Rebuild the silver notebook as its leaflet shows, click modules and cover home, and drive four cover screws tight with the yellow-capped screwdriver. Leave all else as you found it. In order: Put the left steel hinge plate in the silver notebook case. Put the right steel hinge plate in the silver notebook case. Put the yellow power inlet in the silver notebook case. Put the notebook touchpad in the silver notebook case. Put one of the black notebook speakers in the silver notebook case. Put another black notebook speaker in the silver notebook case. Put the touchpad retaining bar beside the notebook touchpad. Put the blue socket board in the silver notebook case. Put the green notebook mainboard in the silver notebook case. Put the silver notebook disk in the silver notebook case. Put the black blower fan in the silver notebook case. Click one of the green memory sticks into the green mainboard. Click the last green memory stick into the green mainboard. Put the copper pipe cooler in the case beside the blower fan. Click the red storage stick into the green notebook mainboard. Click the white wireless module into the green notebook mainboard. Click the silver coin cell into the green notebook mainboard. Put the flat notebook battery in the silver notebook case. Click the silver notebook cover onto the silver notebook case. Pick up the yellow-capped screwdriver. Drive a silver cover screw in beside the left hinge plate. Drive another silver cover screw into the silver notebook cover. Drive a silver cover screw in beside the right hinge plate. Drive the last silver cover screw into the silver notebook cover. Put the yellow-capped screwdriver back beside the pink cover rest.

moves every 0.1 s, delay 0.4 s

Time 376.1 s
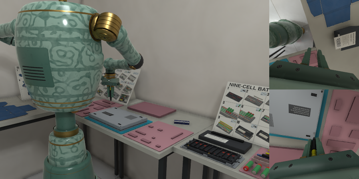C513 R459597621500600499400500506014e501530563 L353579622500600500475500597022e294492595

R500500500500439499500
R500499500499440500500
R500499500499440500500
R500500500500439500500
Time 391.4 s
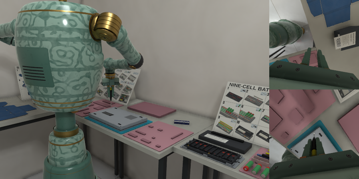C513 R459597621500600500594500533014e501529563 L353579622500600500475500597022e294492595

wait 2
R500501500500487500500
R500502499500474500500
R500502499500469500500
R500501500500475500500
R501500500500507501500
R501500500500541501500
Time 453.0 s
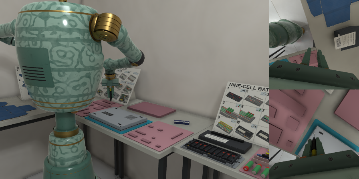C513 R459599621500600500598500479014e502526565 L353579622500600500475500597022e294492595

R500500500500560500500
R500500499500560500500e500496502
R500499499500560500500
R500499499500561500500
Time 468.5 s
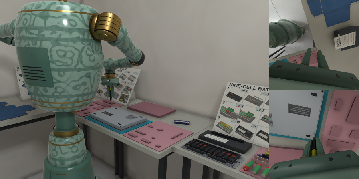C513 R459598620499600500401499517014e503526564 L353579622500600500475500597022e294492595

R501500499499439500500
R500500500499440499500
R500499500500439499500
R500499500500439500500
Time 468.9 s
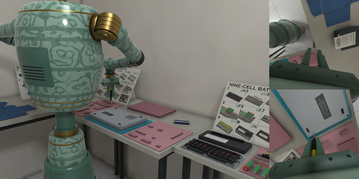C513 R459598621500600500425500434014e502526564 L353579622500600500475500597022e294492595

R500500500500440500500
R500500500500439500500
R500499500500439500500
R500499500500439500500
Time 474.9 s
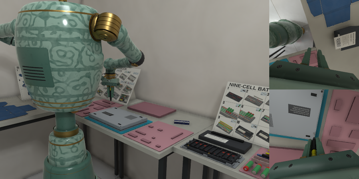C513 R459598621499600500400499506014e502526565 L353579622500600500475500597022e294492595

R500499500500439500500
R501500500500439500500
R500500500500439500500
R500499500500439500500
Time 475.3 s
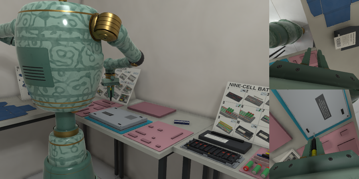C513 R459598621500600499425500434014e502526565 L353579622500600500475500597022e294492595

R500499500500439499500
R500500500500444500500
R500500500500464500500
R500499500500486500500
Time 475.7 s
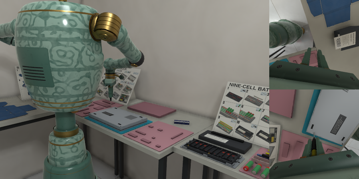C513 R459598621500600500515500401014e502526564 L353579622500600500475500597022e294492595

R500499499
hold
R500500500500500500500
R500500500
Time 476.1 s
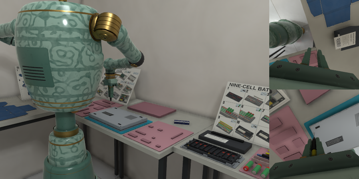C513 R459598621500600500555500417014e502527564 L353579622500600500475500597022e294492595

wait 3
R500500500500475500500
R500500500500450500500
R500500500500439500500
R500500500500439500500
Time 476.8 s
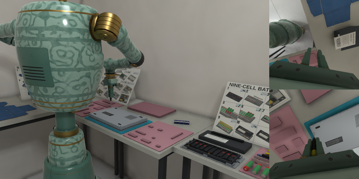C513 R459598621500600500558500418014e502527564 L353579622500600500475500597022e294492595

R500501500499440500500
R499501500499440500500
R499501500500439500500
R499501500500447500500
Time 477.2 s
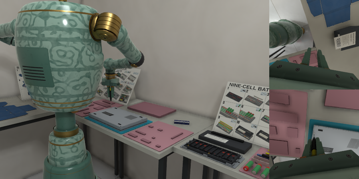C513 R459598621500600500600500492014e502527564 L353579622500600500475500597022e294492595

R500501499500489500500
R500500499500533500500
R501499499501556500500e503497501
R501500500501560500500
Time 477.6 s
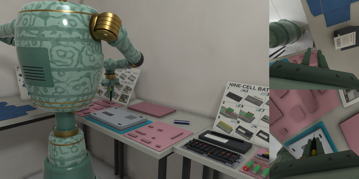C513 R459599621500600500579500561014e501528564 L353579622500600500475500597022e294492595

R501500500501560500500
R501499499500561500500
R501499499500561500500
R500500499500561501500
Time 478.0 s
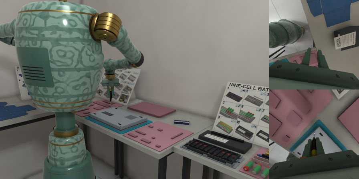C513 R459599621500600501600500501014e502527564 L353579622500600500475500597022e294492595

R500500499500561501500
R500499499500561500500
R500500500500560500500
R500500500500561500500
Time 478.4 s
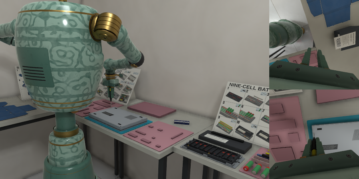C513 R459599621500600500555500416014e502527564 L353579622500600500475500597022e294492595

R500500499500561500500e500497502
R499500499500561500500
R499499499500561500500
R499499499500561500500
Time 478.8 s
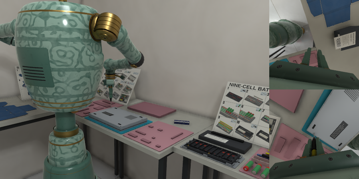C513 R459599621500600500481500402014e502528564 L353579622500600500475500597022e294492595

R500500500501561500500
R500500500501561500500
R500499500501561500500
R499499500501561501500
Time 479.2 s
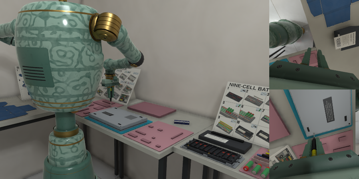C513 R459599620500600499407500464014e501527564 L353579622500600500475500597022e294492595

R499500500501560501500
R500500499501561501500e502498501
R500499500501561501500
R500499500500557501500
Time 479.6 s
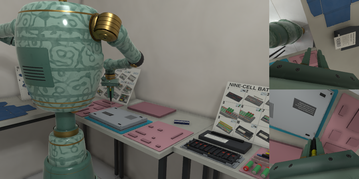C513 R459599621500600500408500539014e501527564 L353579622500600500475500597022e294492595

R500500500500536500500
R500500500500514500500
hold
hold
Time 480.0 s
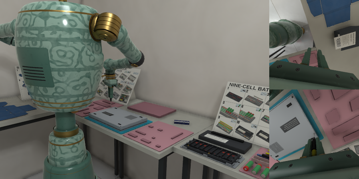C513 R459599621499600500478500598014e502527564 L353579622500600500475500597022e294492595

R500498499500475500500
R500497499500450500500
R500497499499440499500
R501498499499441499500
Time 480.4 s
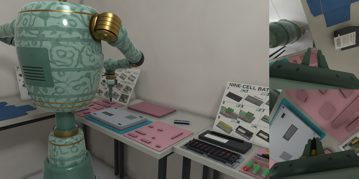C513 R459599621499600500483500599014e502527564 L353579622500600500475500597022e294492595

R500499500499440500500
R500499500500439500500
R500499500500439500500
R501499499500439499500
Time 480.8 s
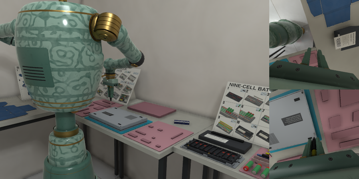C513 R459598620500600499418500558014e502526564 L353579622500600500475500597022e294492595

R500500499500440499500
R500500500500439499500
R501500500499439500500
R501499500499439500500
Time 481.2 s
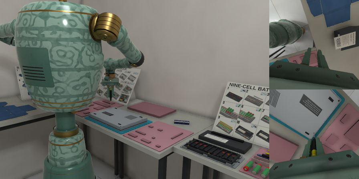C513 R459598620500600500407500463014e502527564 L353579622500600500475500597022e294492595

R500500500500440500500
R500500500500440500500
R500500500500439500500
R500499500500439500500
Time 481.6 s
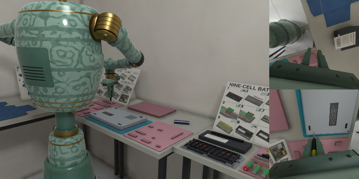C513 R459598621500600500471500404014e502527564 L353579622500600500475500597022e294492595

R500500500500439500500
R500500500500439500500
R500500500500440500500
R499499500500440500500
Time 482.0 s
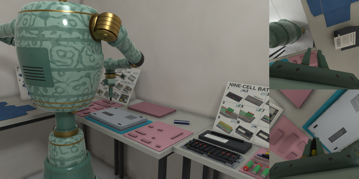C513 R459598621500600500546500411014e502527564 L353579622500600500475500597022e294492595

R499499500500440499500
R499499500500444499500
R500500500500464500500
R500500499500486500500
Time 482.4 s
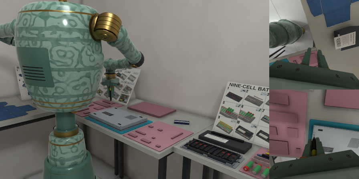C513 R459598621500600500600500491014e502528564 L353579622500600500475500597022e294492595

hold
hold
R500499500499500500500
hold
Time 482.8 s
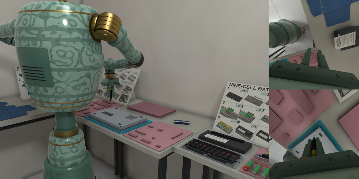C513 R459598621500600500594500534014e501528564 L353579622500600500475500597022e294492595

R500500500500500500500
hold
hold
R500500500500487500500
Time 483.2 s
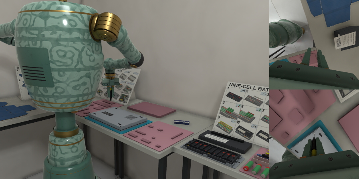C513 R459598621500600500594500534014e501528564 L353579622500600500475500597022e294492595

R500501500500475500500
R500502500500469500500
R500502499500475500500
R500501499501507500500
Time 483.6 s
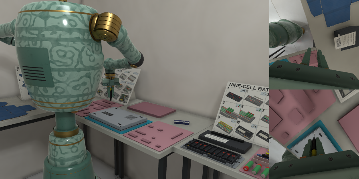C513 R459598621500600500592500540014e501528564 L353579622500600500475500597022e294492595

R501500500501541500500e502498501
R501500500500558501500
R501500500500560501500
R500500499500560501500
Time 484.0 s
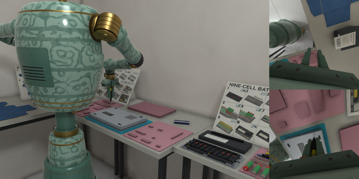C513 R459599621500600500580500560014e501528564 L353579622500600500475500597022e294492595

R500500499500561500500
R500500499500561500500
R500500500500561500500
R500500499500561500500
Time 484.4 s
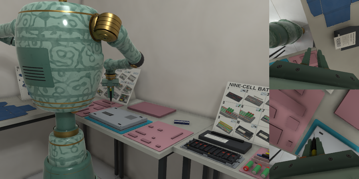C513 R459599621500600500598501479014e502528564 L353579622500600500475500597022e294492595

R500500499500561500500
R500500499500561500500e500497502
R500500499500561500500
R500500499500560500500
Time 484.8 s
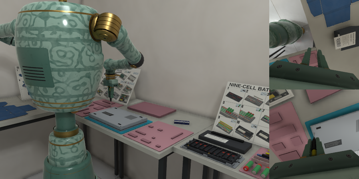C513 R459599621500600500545500411014e501528564 L353579622500600500475500597022e294492595

R500499499501561500500
R500499499501561500500
R500500499501561500500
R499500500500560501500
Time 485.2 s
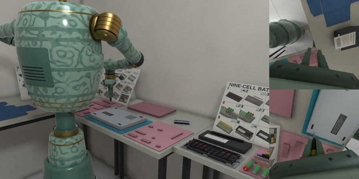C513 R459599621500600500459500409014e501528564 L353579622500600500475500597022e294492595

R499499500500561501500
R500500500501561501500
R500500499501561501500
R500499500500560501500e501498501
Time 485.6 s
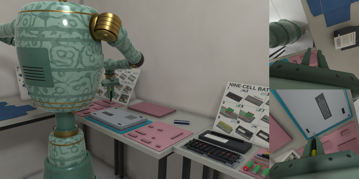C513 R459599620500600500403500474014e501528564 L353579622500600500475500597022e294492595

R500499500500560501500
R499500501500561500500
R499500500500557500500
R500499500500536500500
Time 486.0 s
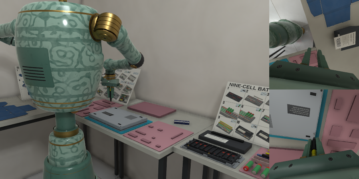C513 R459599620499600500419500559014e502528564 L353579622500600500475500597022e294492595

R501500500500514500500
hold
hold
hold
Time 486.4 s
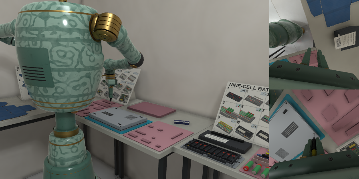C513 R459599621500600500482500598014e501528564 L353579622500600500475500597022e294492595

hold
R500498499500475500500
R500497499500451500500
R500496499500441500500
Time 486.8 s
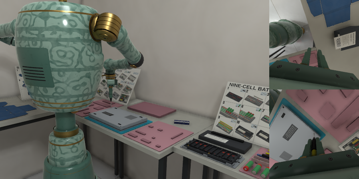C513 R459599621500600500483500599014e501528564 L353579622500600500475500597022e294492595

R500496499499440499500
R500497499499439499500
R500497499500439500500
R500497499500440500500
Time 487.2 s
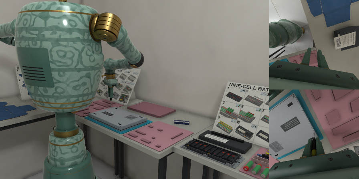C513 R459598621500600500433500574014e502528564 L353579622500600500475500597022e294492595

R501498500500440500500
R500499500500440500500
R501499500500439500500
R501499500500439499500
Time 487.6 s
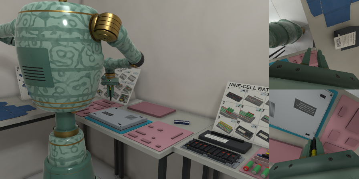C513 R459597620500600500401500484014e502527564 L353579622500600500475500597022e294492595

R501500500499440499500
R500500500499439500500
R500500500500439500500
R500500500500439500500
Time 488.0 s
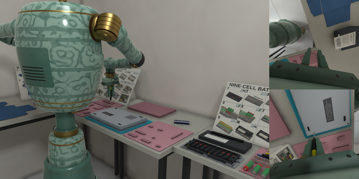C513 R459596621500600500441500419014e502528563 L353579622500600500475500597022e294492595

R500499500500439499500
R499499501500439499500
R499500500500440500500
R500500500499439500500
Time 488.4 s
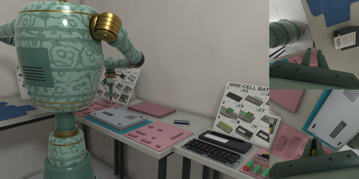C513 R459597621500600500536500407014e502528563 L353579622500600500475500597022e294492595

R500499500500439500500
R499499500500439500500
R499500499500443500500
R500500499500464500500
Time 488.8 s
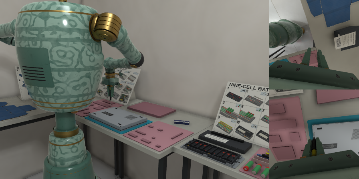C513 R459597621500600500595500469014e502528564 L353579622500600500475500597022e294492595

R500500500500487500500
hold
hold
hold
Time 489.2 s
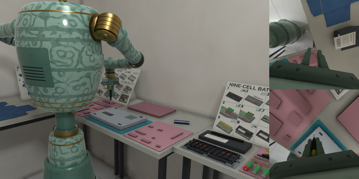C513 R459597621500600500595500531014e502528564 L353579622500600500475500597022e294492595

R500499499500499500500
hold
hold
hold
R501501500
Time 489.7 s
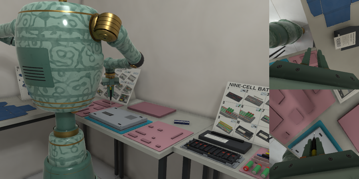C513 R459597621500600500594500533014e502528564 L353579622500600500475500597022e294492595

R501503499500498500500
R500504499500488500500
R500504500500476500500
R500503500500470500500
R500502500500475500500
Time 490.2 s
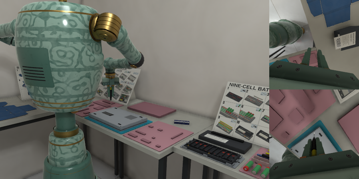C513 R459597621500600500594500535014e502528563 L353579622500600500475500597022e294492595

R500501500500507500500
R500500500500541500500e500498501
R500500500500558500500
R500500500500560500500
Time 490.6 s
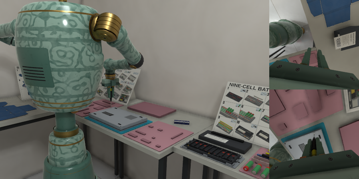C513 R459599621500600500575500566014e501529563 L353579622500600500475500597022e294492595

R501500499501561500500
R501500499501562500500
R501500499501561500500
R500500499500561500500
